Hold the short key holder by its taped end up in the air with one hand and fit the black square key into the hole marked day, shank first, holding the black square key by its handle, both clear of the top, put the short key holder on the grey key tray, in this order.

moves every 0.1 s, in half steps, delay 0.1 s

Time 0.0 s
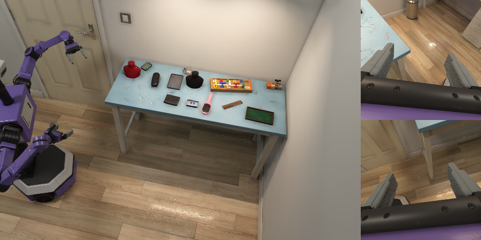C552 R331871516530550582594501465094e255888431 L328852659552544427417506444094e226868695

hold
R500496500 L500496500
R500484500e500484500 L500484500e500484500
R500466500e500466500 L500466500e500466500
R500448500e500448500 L500446500e500448500
R498434500e504438500 L498432500e502438500
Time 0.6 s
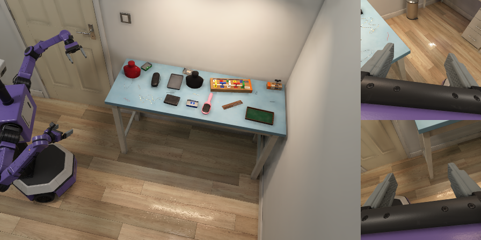C552 R331868516530550582594501465094e255884431 L328848659552544427417506444094e226864695

R500432500e504436500 L500432500e502436500
R500434500e502438500 L500434500e502436500
R500436500e500438500 L500438500e500438500
R500438500e500438500 L500438500e500438500
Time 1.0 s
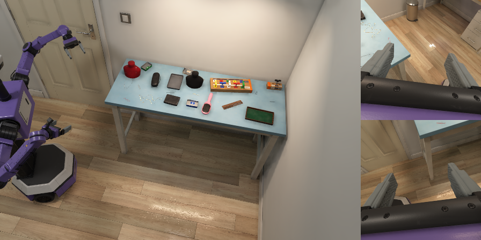C552 R331858516530550582594501465094e256874431 L328838659552544427417506444094e227853695

R500438500e500438500 L500440500e500440500
R500444500e498442500 L500444500e498442500
R500456500e494450500 L500456500e496450500
R500474500 L500472500
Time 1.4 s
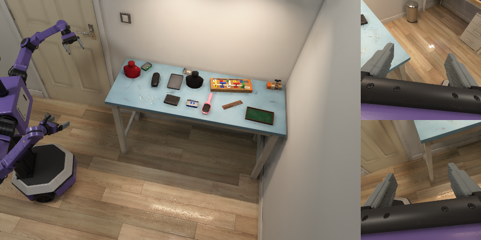C552 R331848516530550582594501465094e256864431 L328828659552544427417506444094e227844695

hold
L500496500
hold
hold
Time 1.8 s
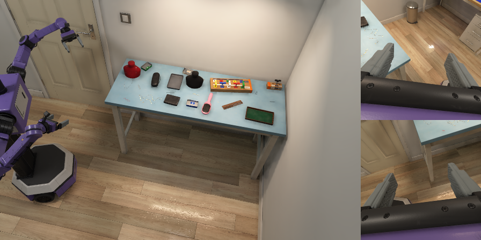C552 R331846516530550582594501465094e255862431 L328826659552544427417506444094e226842695

hold
hold
B503500496
B508500489
B516500480
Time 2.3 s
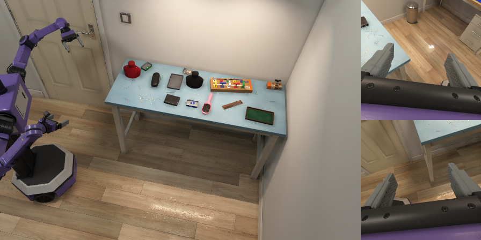C552 R331845515530550581594501465094e255862430 L329826658552544427417506445094e229842695

R504502498 L506502497 B523499471
B529499462
L506502497 B535499454
B541498448
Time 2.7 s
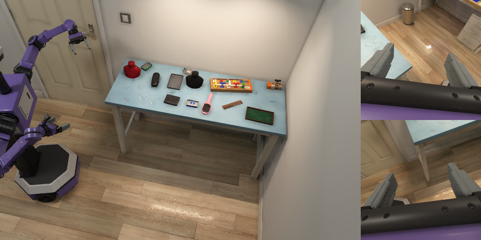C552 R336846506537550578590501456094e253862429 L348826649545544423412506452094e254842695

R502500498 B547497439
R503500497 L505502497 B552497433
B556496429
B560496424
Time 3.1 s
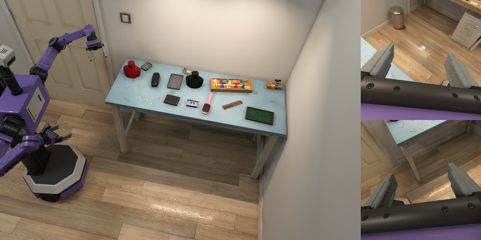C552 R345845488551550571581501441094e248862426 L381826626531544416405506469094e300842687

B563495420
B565495418
B566495414
R498502497 B567494414
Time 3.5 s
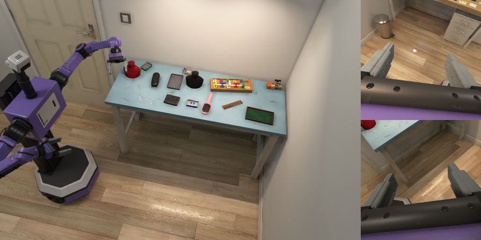C552 R350845462566550557565501424094e242862424 L418826587510544411401506492094e354842666

L498498497 B568494413
B567494415
R499500499 B566495418
B564495420
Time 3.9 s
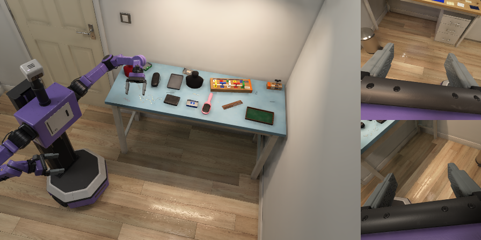C552 R349846429579550536541501409094e235863423 L449826531485544412402506520094e404842630

B561495423
B557496426
L497498501 B553496433
B549497439
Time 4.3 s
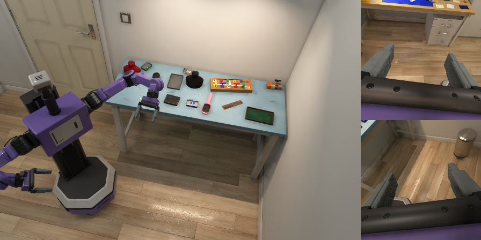C552 R343846408584550521523501403094e230863424 L461826489468545416408506538094e438842590

B544497444
B538498452
R499498502 L498498504 B532498460
B525498469
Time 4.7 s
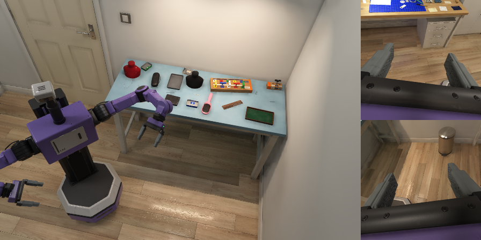C552 R335846392587550507508501400094e226863425 L464826453455545422415506552094e456842559

R501498503 B518499477
L500498506 B511499486
B505499494
B503499499
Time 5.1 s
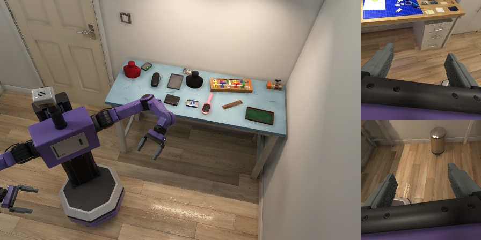C552 R332846385587550502502501400094e225862425 L464826440451545425418506557094e461842548

B504499504
R500500500 B508499509
B511499516
B515499523
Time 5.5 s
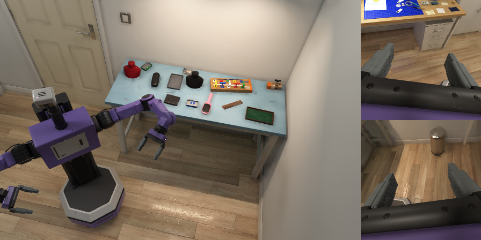C552 R334845384587549503503501400094e228862421 L466826440452544424417506556094e462842548

R504500501 L504500501 B518500529
B522500535
B525500540
L502502501 B528501545
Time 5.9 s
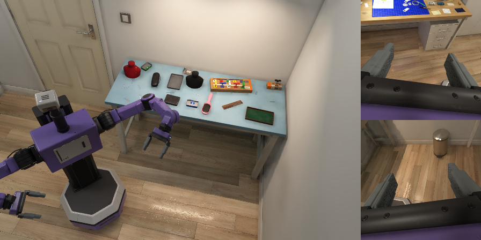C552 R348845378586550509510501401094e240862406 L475826443458544421414506550094e463842551

B531501552
R503500499 B534502557
B537502560
B540503565
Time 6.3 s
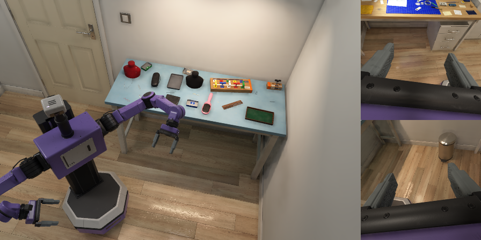C552 R371845370585549520523501403094e262862383 L489826451468544416408506538094e463842557

B543503567
L502500501 B546504570
B548504572
B550504575
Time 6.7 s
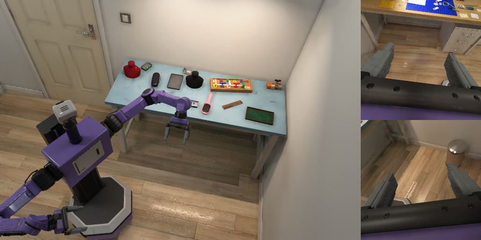C552 R405846364579549535540501408094e297862356 L506826465484544412402506521094e462842565

B552505576
R501500501 B555505579
B557506581
B558506581
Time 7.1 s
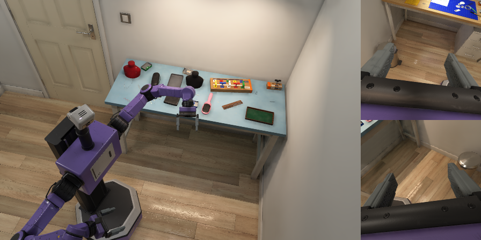C552 R447846366570549552559501419094e344862334 L524826487503544410400506499094e459842574

B559506582
B561506582
B562506584
B563506586
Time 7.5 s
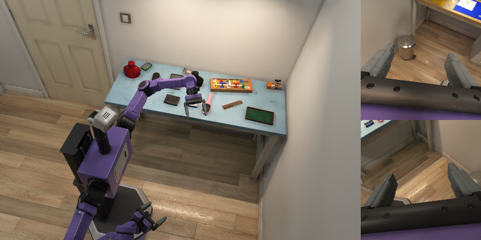C552 R493846378555549567577501436094e401862322 L538826514525544414403506475094e453842583

B564506586
B565506588
B565506589
B565507590
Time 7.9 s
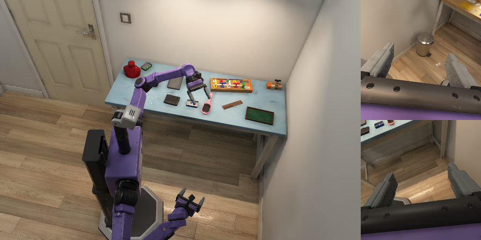C552 R542846407533550580592501461094e463862325 L546826550549545425415506448094e446842591

L498500502 B565507590
B565507589
B565506587
B564506587
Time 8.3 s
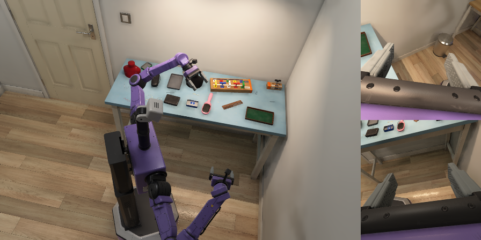C552 R574846440514550586599501484094e523862345 L544826579565544438429506430094e436842597

B564506586
R498498502 B563506586
B562506584
B561506582
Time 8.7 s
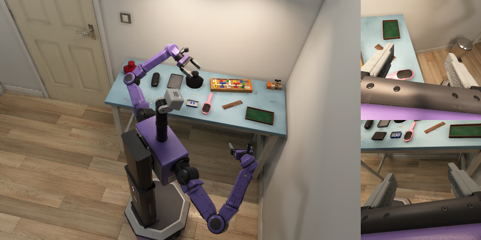C552 R600846483491550586600501510094e575862378 L535826611579545457450506414094e426842599

B560505579
B558505576
B556505575
B554505572
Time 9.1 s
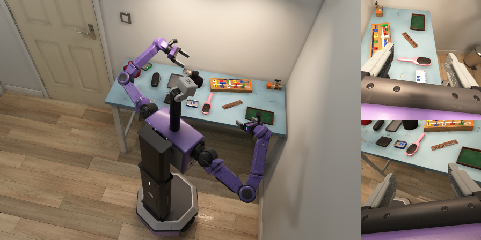C552 R612846529470550582594501534094e613862421 L518826637587545478472506404094e415842599

B553504568
B551504564
B549503562
L500500500 B546503559
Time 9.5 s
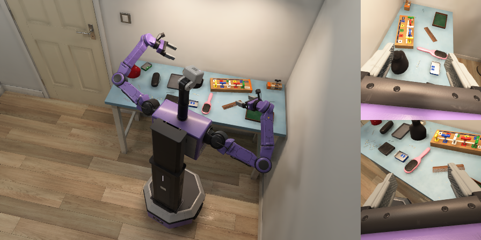C552 R614846571453550573585501553094e638862464 L499826656590544497494506400094e407842597

B543502555
B541502552
B539502549
R501500497 B536502546
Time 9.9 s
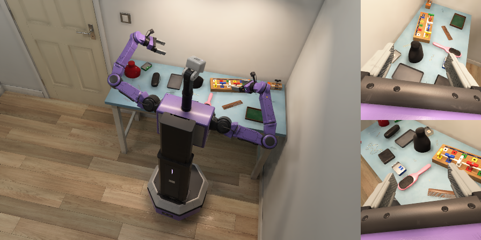C552 R608845605441550564574501567094e650862503 L480826669589544512511506401094e400842595

L500500500 B532501541
B529501536
B527501533
B524500529
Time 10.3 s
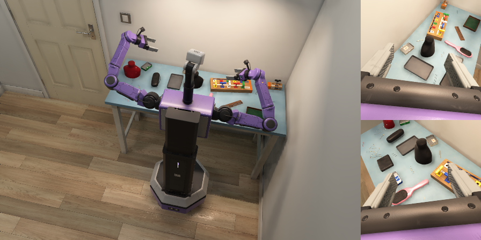C552 R601846629433550556565501576094e655862532 L465826675586544524524506403094e396842592

L503500501 B521500524
B517500521
B514500519
R502498495 B510500515
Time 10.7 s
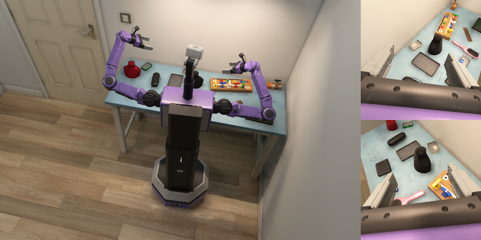C552 R595846643430550551559501581094e657862548 L457826680584544530531506405094e394842591

B507500511
B504500507
hold
R500500500
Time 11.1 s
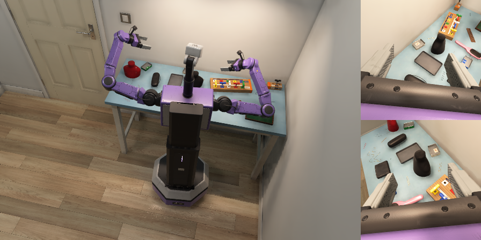C552 R593846647428550549557501582094e657862552 L454826681584544532533506406094e393842591

hold
hold
hold
hold
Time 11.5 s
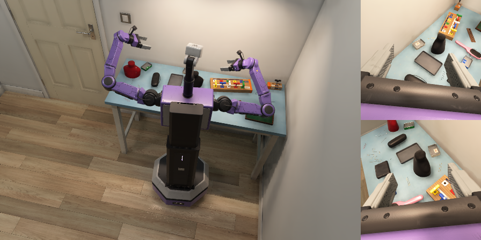C552 R593846647428550549557501582094e657862553 L454826680584544532533506406094e393842591

hold
hold
E499509
E495532
E491562
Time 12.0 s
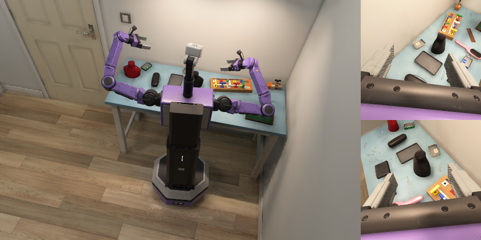C552 R593846647428550549557501582094e657862553 L454826680583544532533506406094e393842591

E487586
E486591
E489572
hold
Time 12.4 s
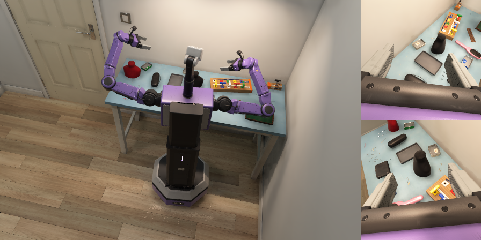C552 R593846647428550549557501582094e657862553 L454826680583544532533506406094e393842591

hold
hold
hold
hold
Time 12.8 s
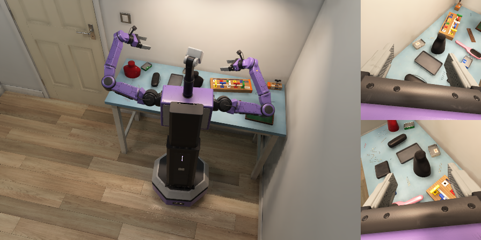C552 R593846647428550549557501582094e657862553 L454826680583544532533506406094e393842591

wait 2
R523512508496516502480 L507504501485496500460
R547526515491534504500 L516508502469490498460
R577542524485554506500 L527514502448484496460
R599554530481568506500 L536518502433480496480
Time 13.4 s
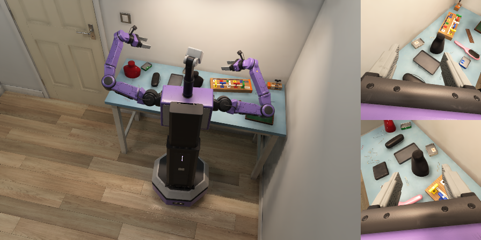C552 R599849649435550557568505573074e656866550 L456827681583548530537493407053e394840592

R613562533477578507500 L540520503423474498500
R621566534475584508500 L543522504418472500500
R624568532475586508500 L543524504416468501500
R627568529475588508500 L543522504416466503500
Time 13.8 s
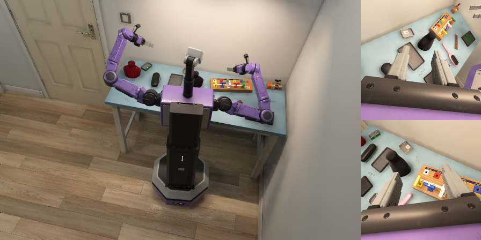C552 R615857654457555571589515542074e654871544 L461830681580556520548460422042e398832597

R628568526475588508500 L543522504418464506500
R627568525474588506500 L541522505420462510500
R627568525474588506500 L543522504420460512500
R627568523476588506500 L543522504421458514500
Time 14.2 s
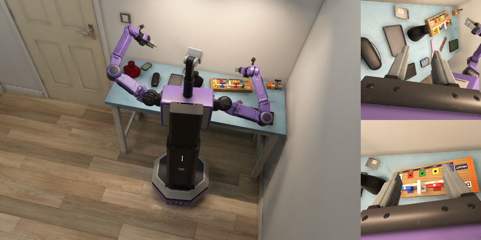C552 R635868658490565576597522494074e654869543 L468833682575565507562434458042e404825603

R626570521477588507500 L541522505423456517500
R625570519477588507500 L541522505424456521500
R623570518474588506500 L541522505426454525500
R622568516474588506500 L543522504428454526500
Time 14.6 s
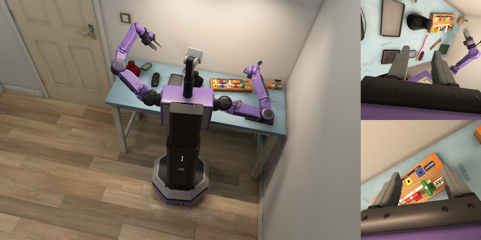C552 R655879661520574564582523447074e656864548 L475837682568573494573432504042e413818609

R619568515474588506500 L541520505429452528500
R618566513474586506500 L540520503433450530500
R616566512474586506500 L540520503434450534500
R612566509474586506500 L540520503437450535500
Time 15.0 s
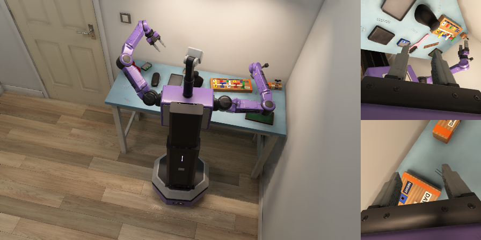C552 R674890664541583538547516413074e658855562 L481840683560578482575454548042e423812616

R603560509476580506500 L536518504443454535500
R593554509481572506500 L532516504450458532500
R575544508484560504500 L525512503461466527500
R557534506488548503500 L520510500470474521500
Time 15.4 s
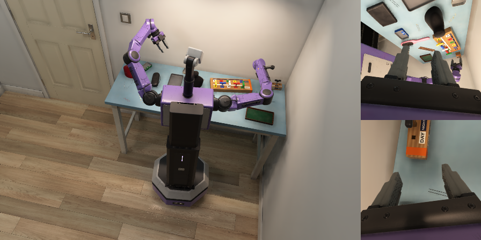C552 R690900665547588507506505400074e655848580 L487843683551581471565487575042e434810621

R536520502492532501500 L513506499482484514500
hold
hold
hold
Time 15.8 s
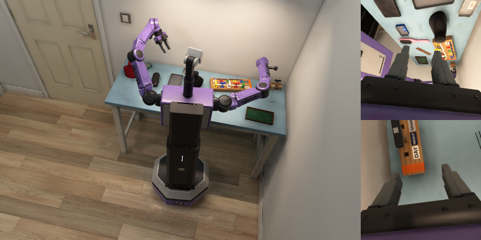C552 R697904666547588495488500401074e653847587 L489844684547582467558500582042e437810623

hold
hold
R509508516
R516516528
